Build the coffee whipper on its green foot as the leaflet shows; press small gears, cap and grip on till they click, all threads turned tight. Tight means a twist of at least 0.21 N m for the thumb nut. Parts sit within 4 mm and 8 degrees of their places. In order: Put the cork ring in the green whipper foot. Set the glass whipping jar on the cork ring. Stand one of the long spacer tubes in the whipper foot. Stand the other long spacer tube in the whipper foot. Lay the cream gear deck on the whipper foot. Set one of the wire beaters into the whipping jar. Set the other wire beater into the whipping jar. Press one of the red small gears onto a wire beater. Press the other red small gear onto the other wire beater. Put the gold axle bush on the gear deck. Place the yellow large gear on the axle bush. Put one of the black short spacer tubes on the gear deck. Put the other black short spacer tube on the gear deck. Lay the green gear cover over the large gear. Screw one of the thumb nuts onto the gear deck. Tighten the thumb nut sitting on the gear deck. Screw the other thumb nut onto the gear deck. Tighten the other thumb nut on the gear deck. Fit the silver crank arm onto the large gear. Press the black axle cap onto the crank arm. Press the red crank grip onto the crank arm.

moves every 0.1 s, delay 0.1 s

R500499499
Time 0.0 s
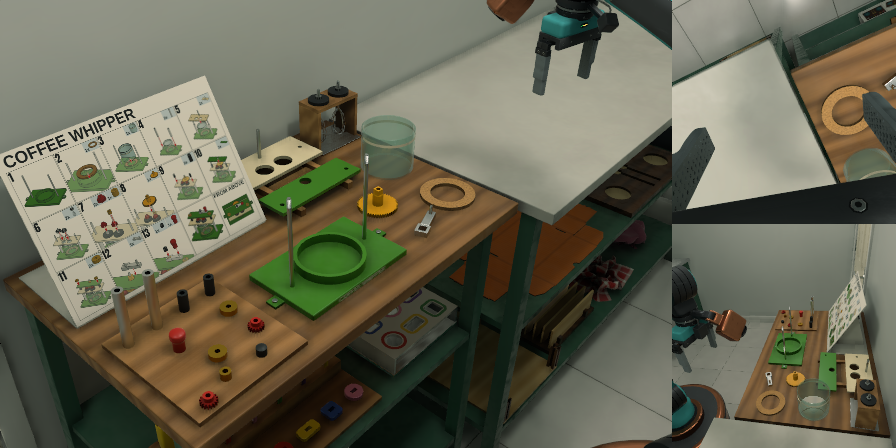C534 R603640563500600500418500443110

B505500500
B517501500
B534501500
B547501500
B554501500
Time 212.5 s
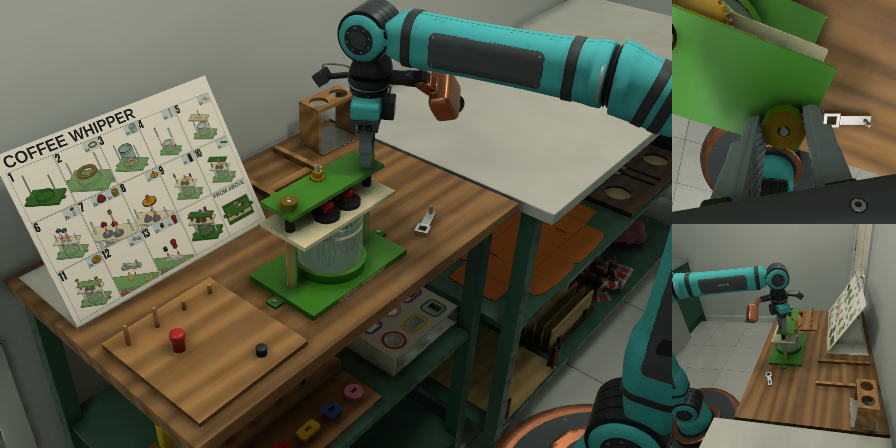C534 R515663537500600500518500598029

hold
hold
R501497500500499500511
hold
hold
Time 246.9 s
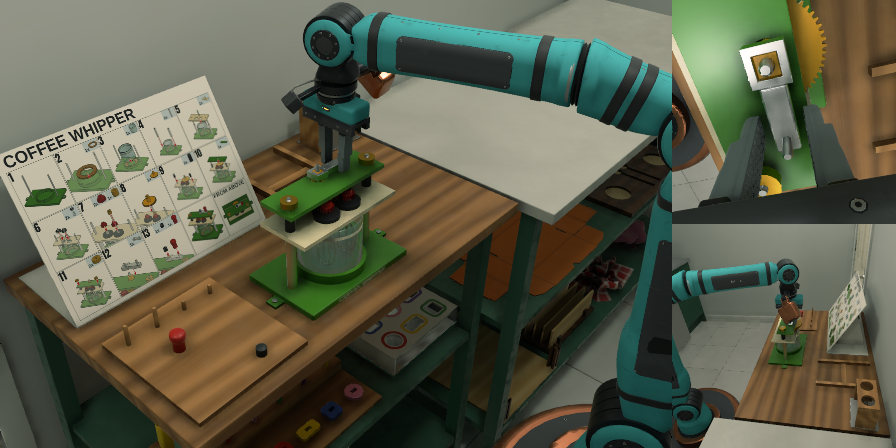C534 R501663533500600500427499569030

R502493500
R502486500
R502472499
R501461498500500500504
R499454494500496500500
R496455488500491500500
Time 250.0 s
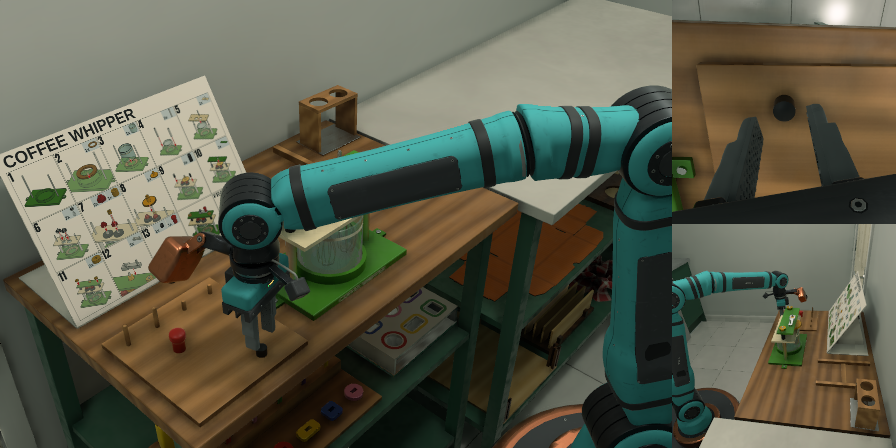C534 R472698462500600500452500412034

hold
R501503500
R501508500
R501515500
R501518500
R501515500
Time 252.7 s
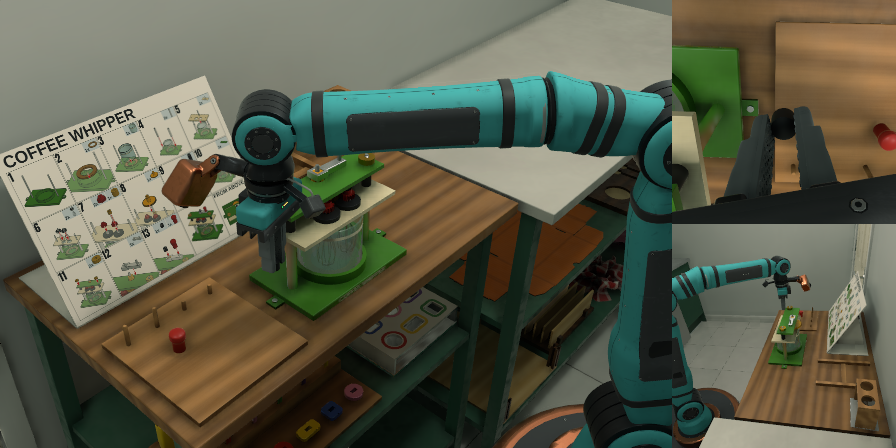C534 R478670481500600500453500412017

R516452543
R518461549
R521473556
R522482561
R524489564501501500500
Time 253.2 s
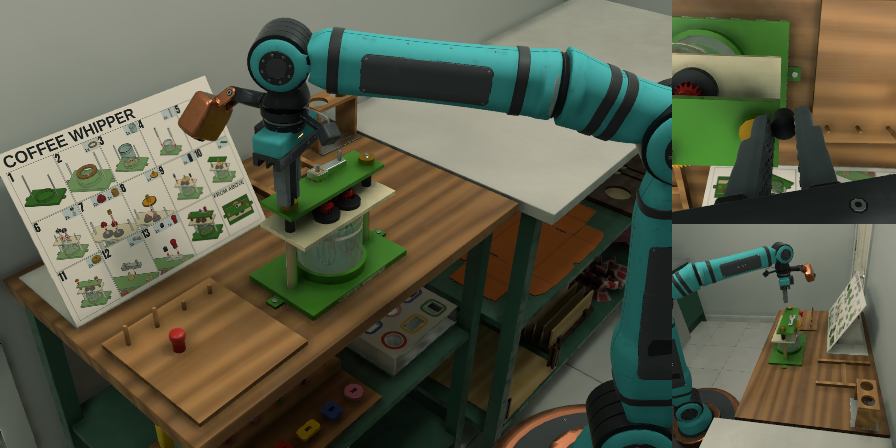C534 R484654499500600499453499412017

R523493564
R521496557
R517499547
R512503532
R508505519
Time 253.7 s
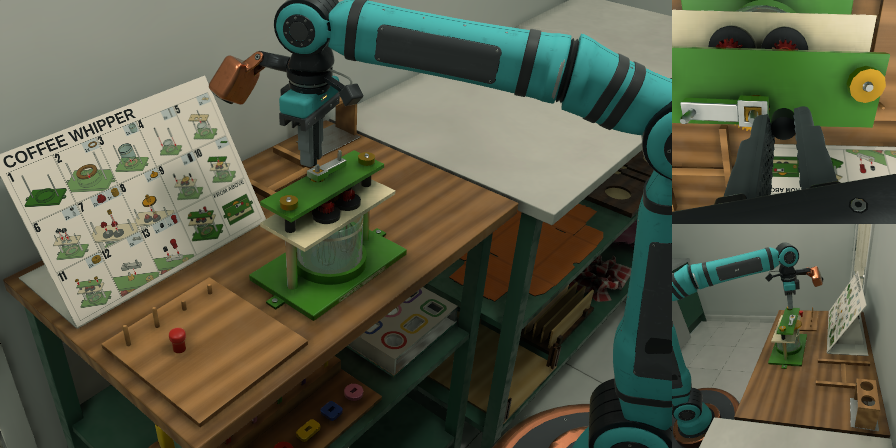C534 R492652521500600500452500412017

R505504509
hold
hold
hold
hold
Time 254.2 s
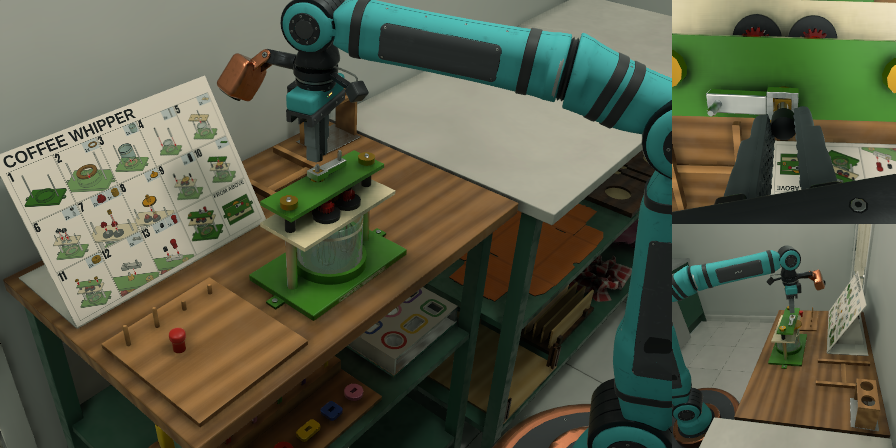C534 R494654524500600500452500412017

R501501500
R501503501
R501507501
R501510501
R501512500
R501513500
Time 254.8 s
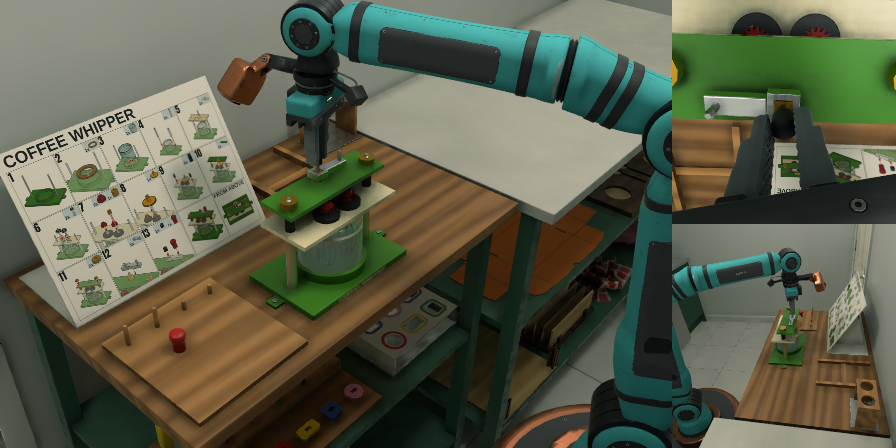C534 R494657525500600500452500412017

R501513500
R501512500
R501509500
hold
R501504500
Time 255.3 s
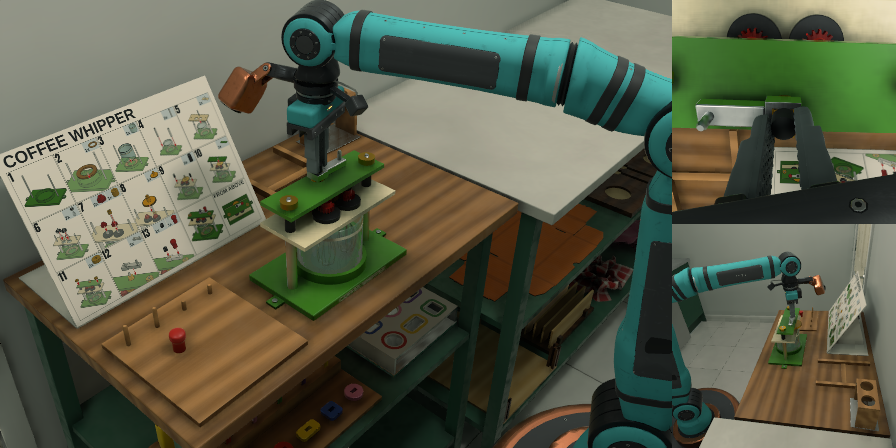C534 R494659525500600500452500412017

R501501500
R501499500
R501497500
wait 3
R501497500500500501513
hold
hold
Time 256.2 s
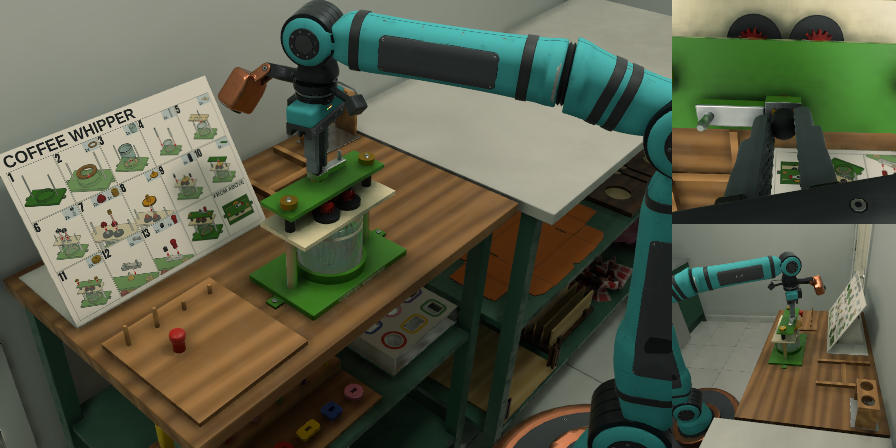C534 R493659525500600500452500412030

hold
R502495500
R502490500
R501480499
R500469498
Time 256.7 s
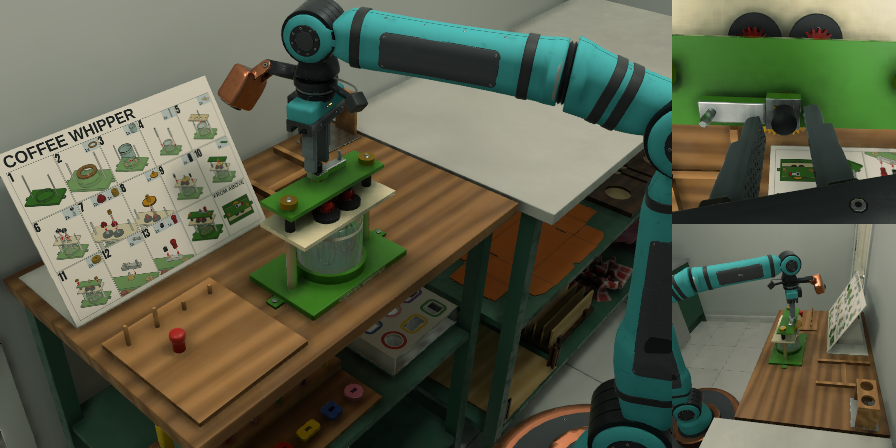C534 R493657525500600500452500412030

R495465493500500500512
R489468486
R480481476
R471498466
R465512458
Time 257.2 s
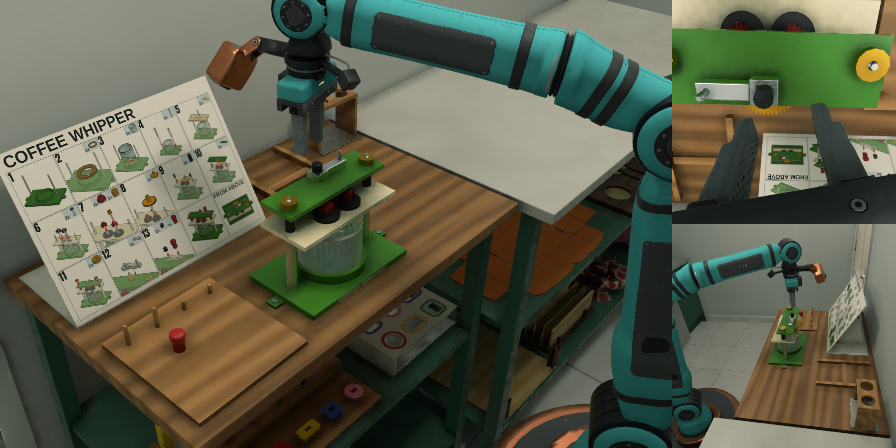C534 R488647519500600500452500412042

R461522453
R459528451
R458530450
R458532450
R458534451
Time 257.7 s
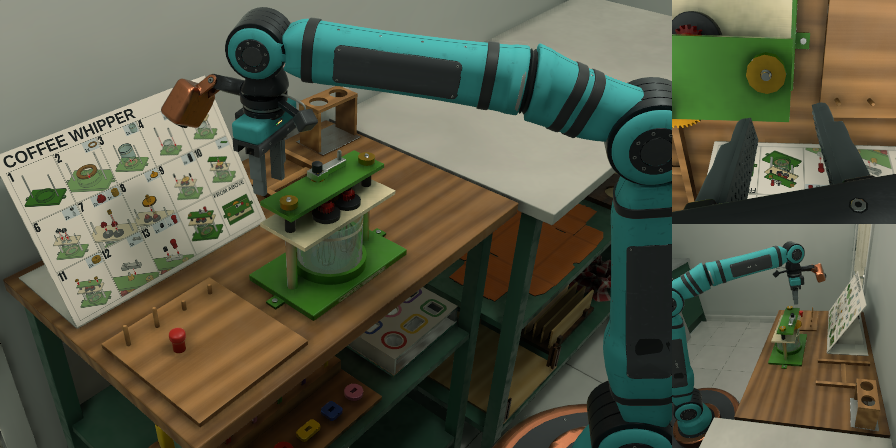C534 R471658501500600500452500412042

R460536452
R461539453
R462540454
R462541454
R462542455
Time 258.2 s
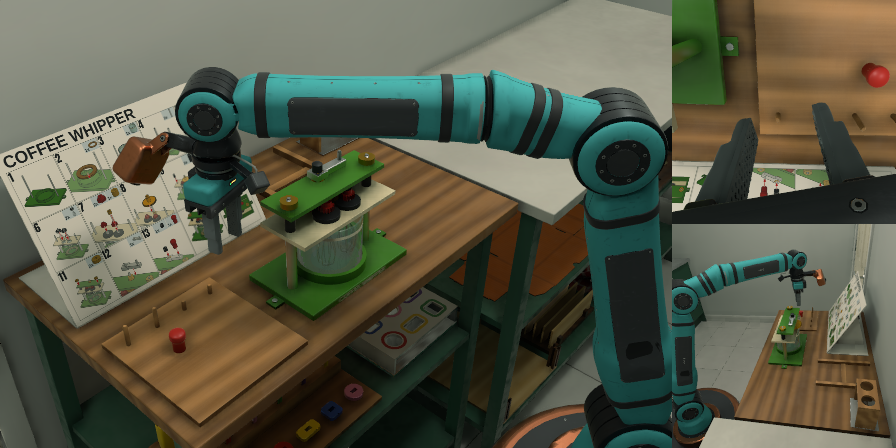C534 R455673483500600500452500412042

R462542456
R465540459
R471536464
R478529473
R487522482
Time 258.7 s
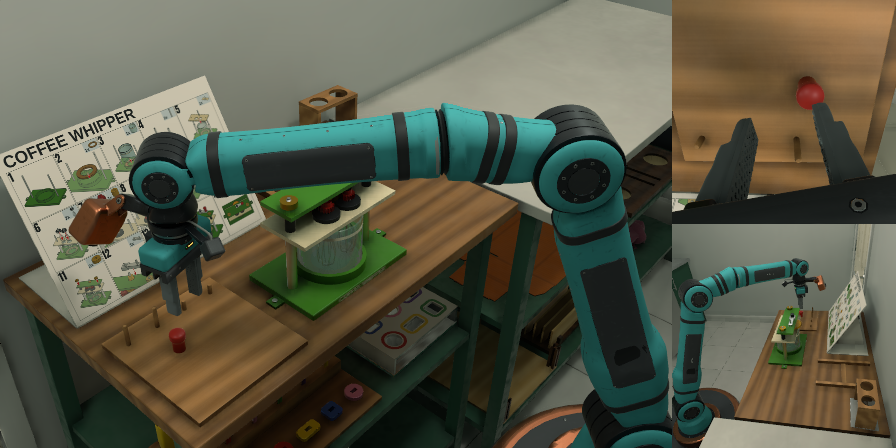C534 R442689468500600500452500412042

R493514490
hold
hold
hold
hold
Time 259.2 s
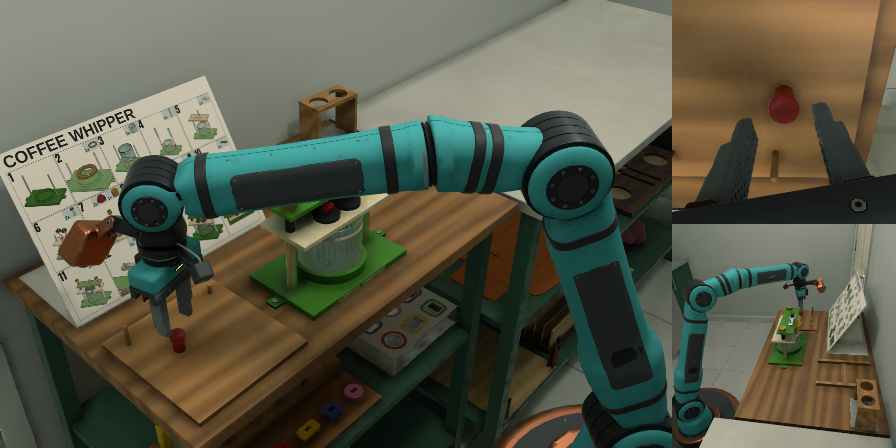C534 R439693465500600500452500412042

R501503500
R501507500500499500500
R501514500
R501517500
R501518500
R502516500
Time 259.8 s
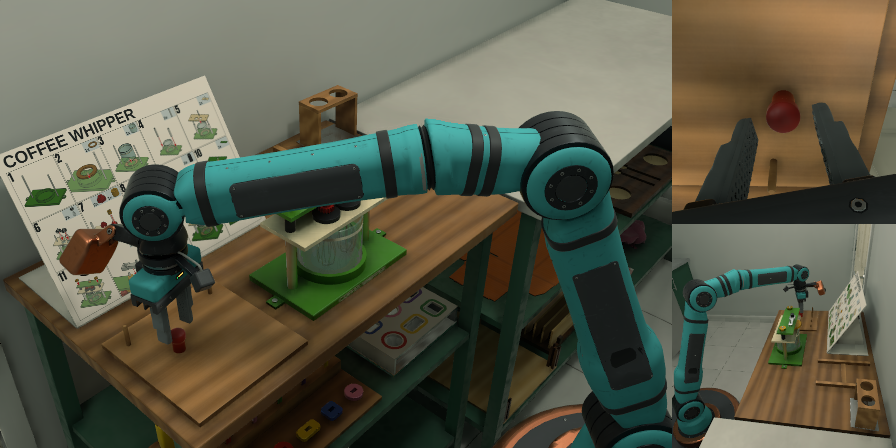C534 R439698465500600500453500412042

R501511500
R501507500
hold
hold
hold
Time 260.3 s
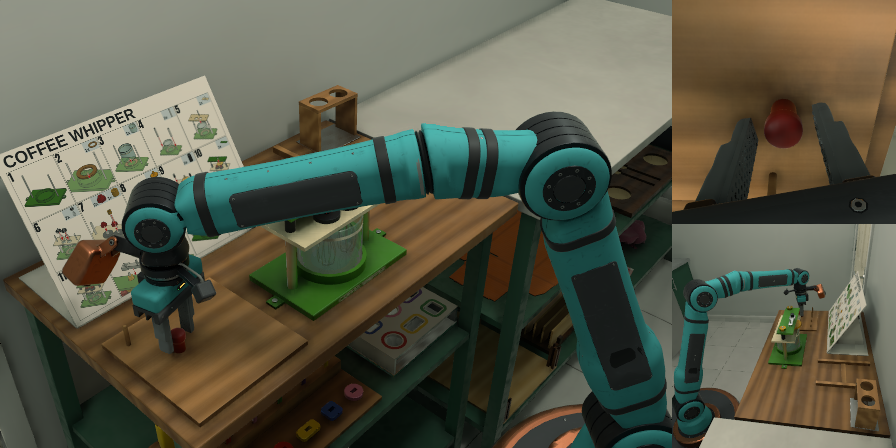C534 R439702466500600500453500412042

R502498499500500500472
hold
hold
hold
R502496501
R504491503
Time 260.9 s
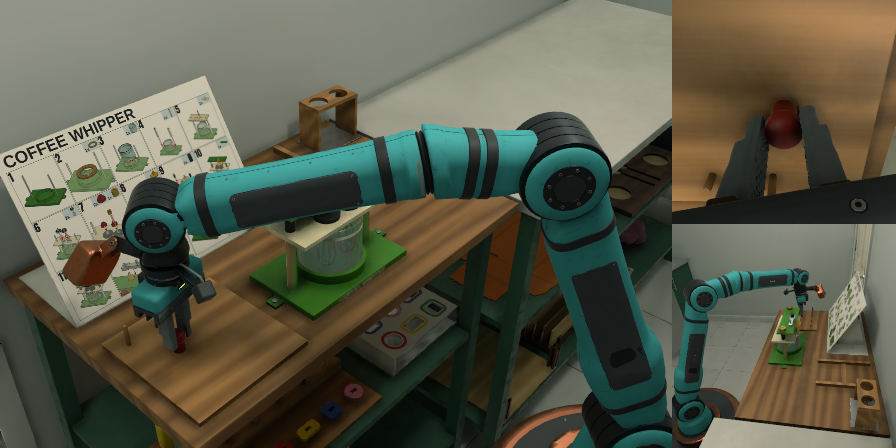C534 R439701465500600500453500412024

R508482508500501500500
R514472515500502500500
R522462523500503501500
R529454531500504501500
R535449537500504500500
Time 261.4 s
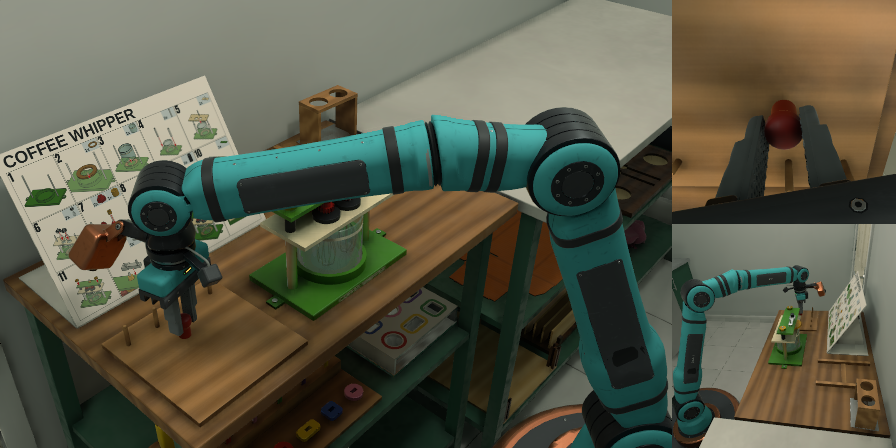C534 R444693470500600500451500413024

R537446540500504500500
R538446541501504499500
R539446541501504500500
R539446542501504500500
R540446542500505500500
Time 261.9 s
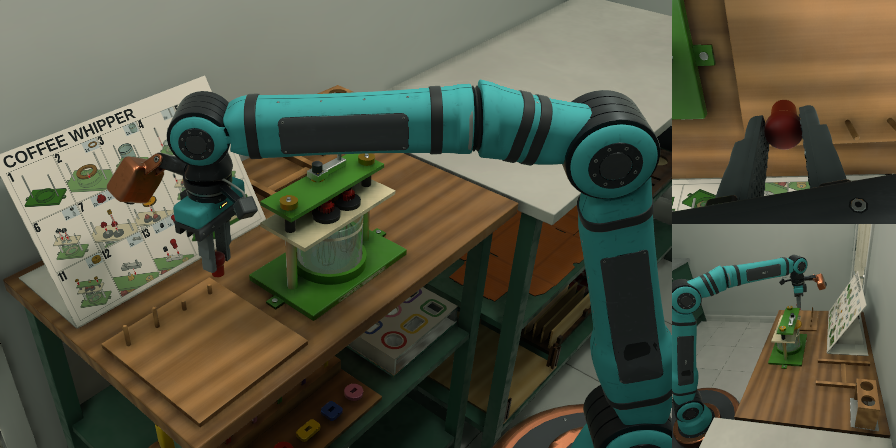C534 R458673485500600500446500416024

R540448543500505500500
R541452544500505499500
R543458546501505499500
R546466549501505500500
R548474552501506500500
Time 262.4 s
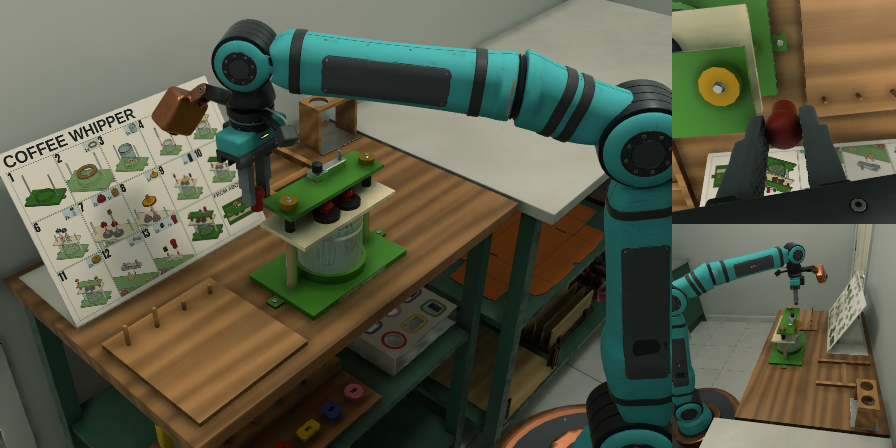C534 R473655502500600500441500420024

R550482554500506500500
R551486555500506500500
R552489555500506500500
R548492551501505500500
R542496545501505499500
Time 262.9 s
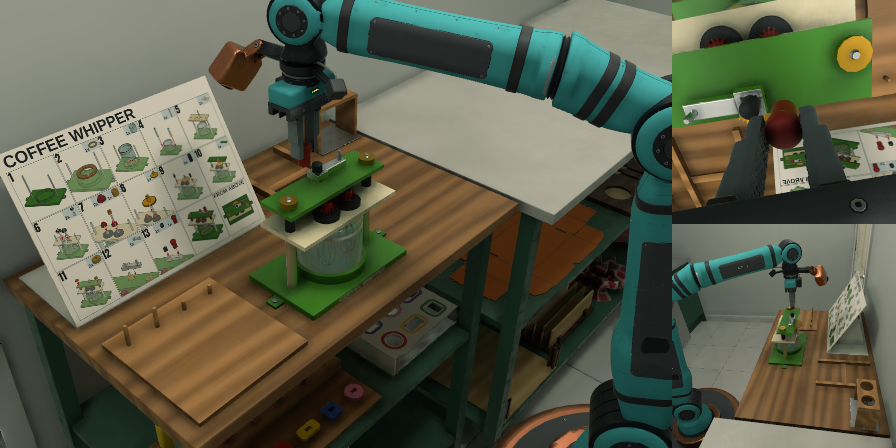C534 R493648523499600499434499425024

R532500535
R522504523
R513504513501501500500
R507503506
hold
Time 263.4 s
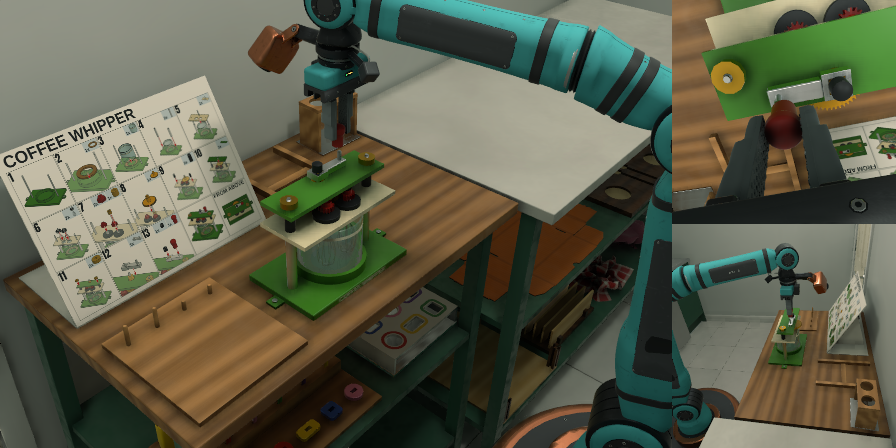C534 R503649534500600500432500427024

hold
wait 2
R501500500
R501503500
R501506500
R501510500
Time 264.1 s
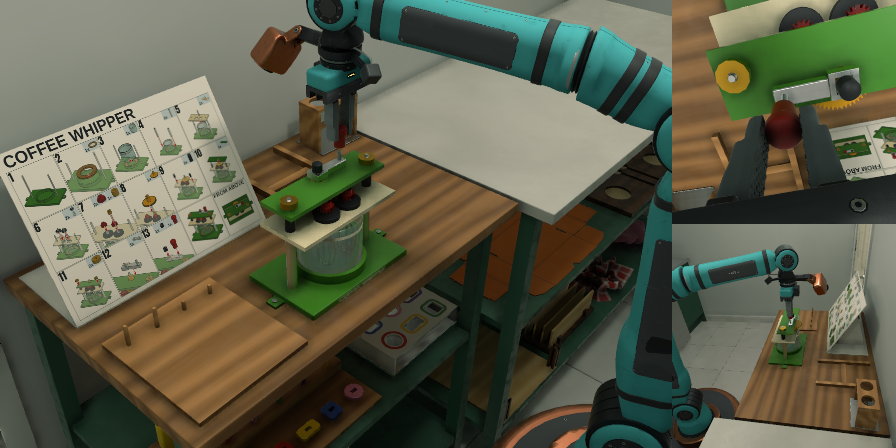C534 R503650535500600500432500427024

R502512500
R502513499
R502514499
R501513500
R501513500
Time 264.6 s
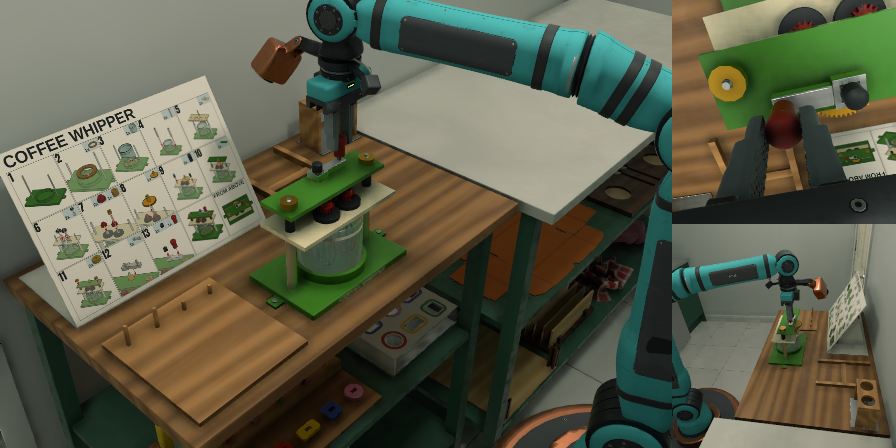C534 R503655535500600500432500427024

R501511500
R501510500
R501508500
R501504500
R501500500
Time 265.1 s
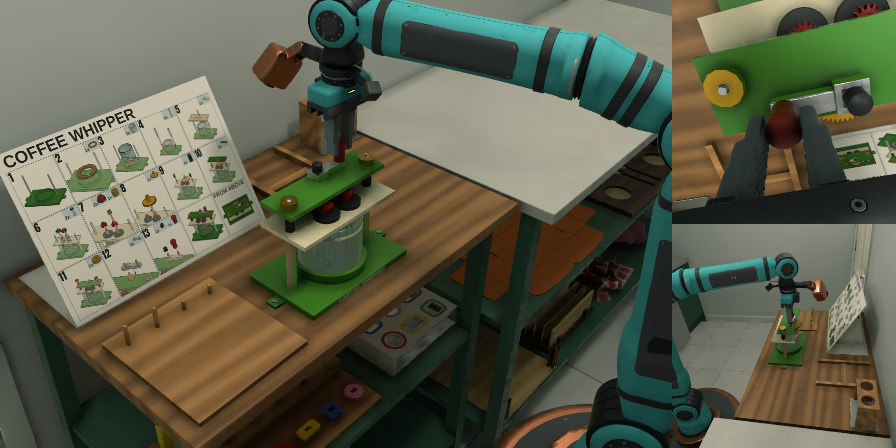C534 R503657535499600500432499427024

R501497500
R501496500
R502496500
hold
hold
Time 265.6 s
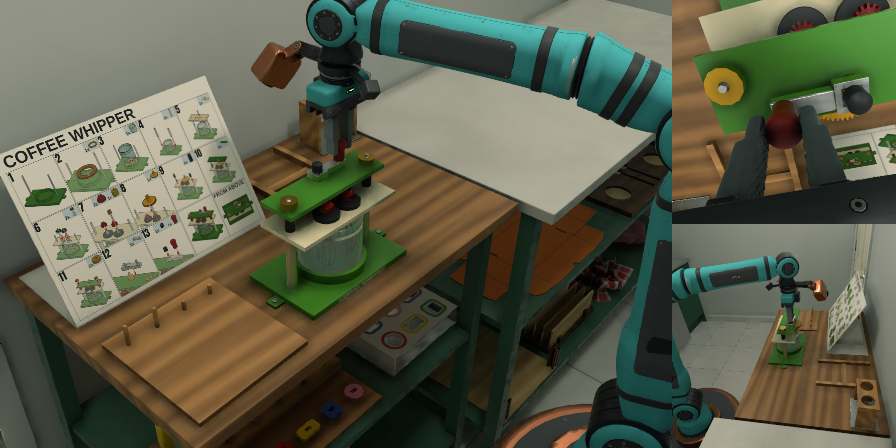C534 R503656535500600500432500427024

R502497500
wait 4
R502497500
R502496500
hold
hold
R502496500500500500516
hold
hold
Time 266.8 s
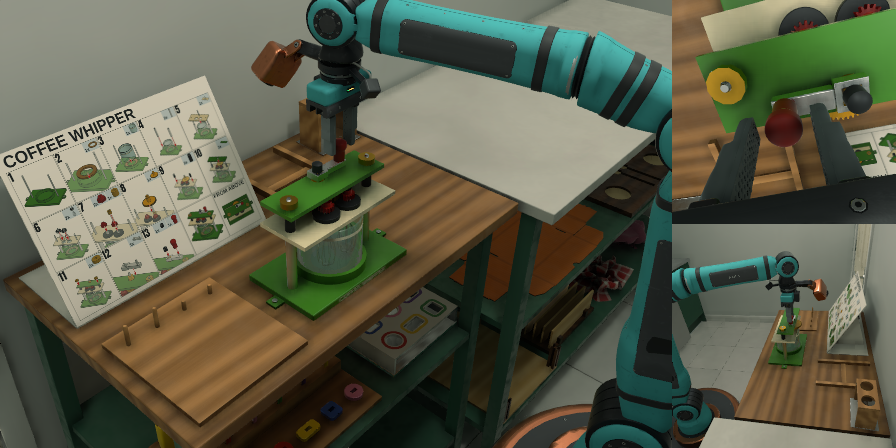C534 R503655535500600500432500427040

hold
R501496499
R501491499
R502481499
R503469499
R507459497500500501540
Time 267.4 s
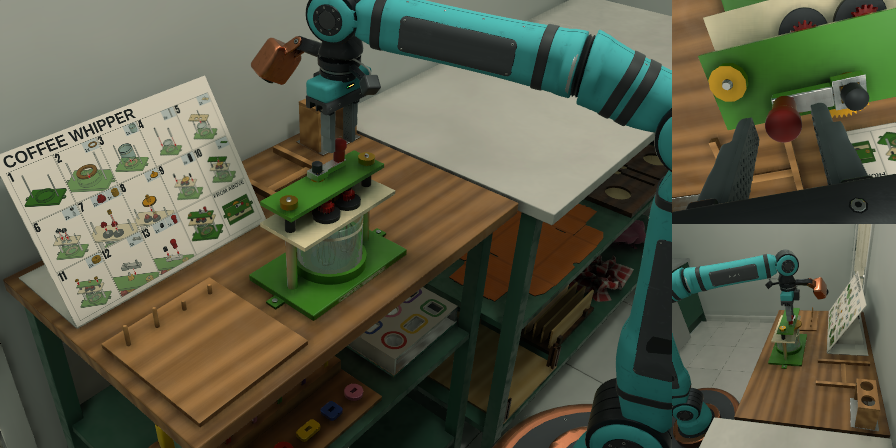C534 R503652535500600500432501427040

R515454494
R526456489
R539463483
R549471478
R555477475
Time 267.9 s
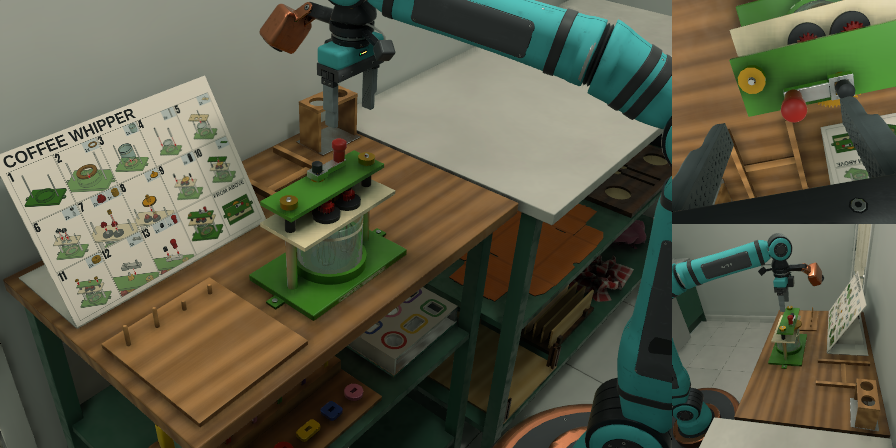C534 R511637531499600500432500427080

R554481476
R548485479
R536489484
R522494490
hold
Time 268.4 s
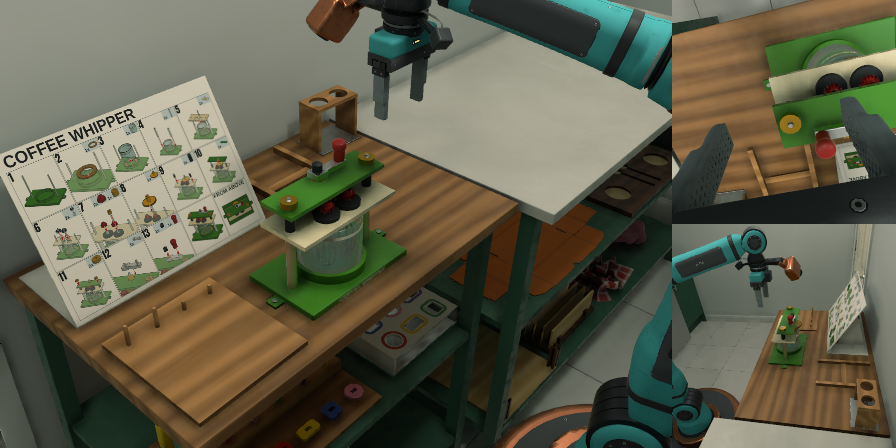C534 R529631522499600500432500427080

hold
hold
hold
hold
hold
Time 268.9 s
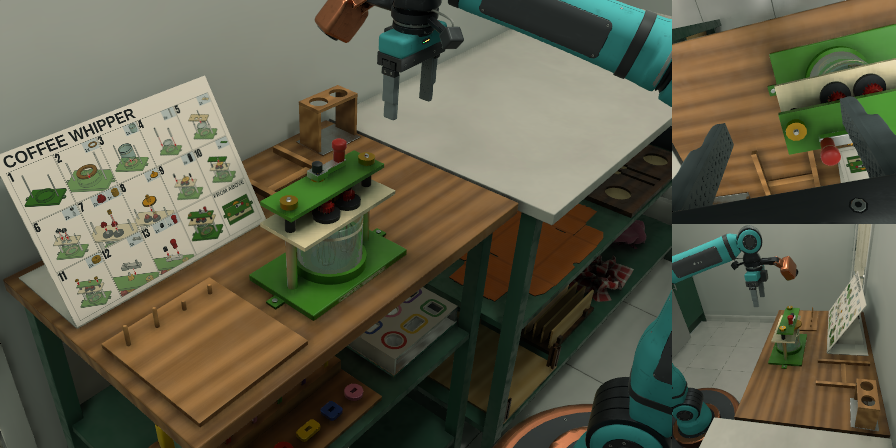C534 R530630522500600500432500427080

hold
hold
hold
hold
hold
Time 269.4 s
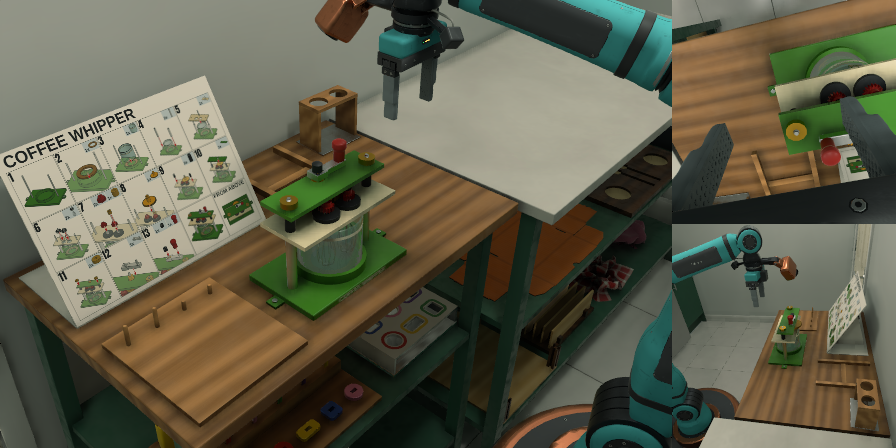C534 R530630522500600500432500427080

done
